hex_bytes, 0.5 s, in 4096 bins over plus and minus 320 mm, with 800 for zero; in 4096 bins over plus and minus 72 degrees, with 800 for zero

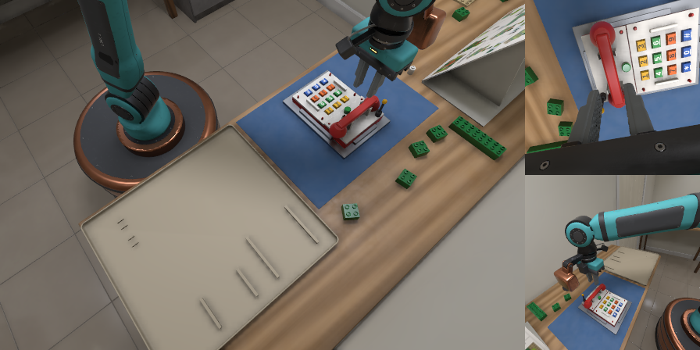R 200 491 432, 0 100 0, -64 0 77, 26. Camera 646, -3 91 42, 100 3 0

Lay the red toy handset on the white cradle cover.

90D8F2784800800800748
